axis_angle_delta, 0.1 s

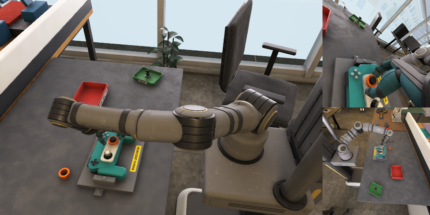R 474 62 946, 0 0 -100, -76 -64 0, 38, tips 13 14 104, 20 65 105, 5 64 105. Base. Camera 263 524 1560, 8 -71 -70, -99 -13 1

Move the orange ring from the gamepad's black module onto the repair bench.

position: 0.0 0.0 -0.5; rotation: 0.14 0.49 -0.86 0.1; gripper: 3.0; thumb: 0.0 0.4 0.0; index: 0.0 -0.5 0.0; middle: 0.0 -0.5 0.0
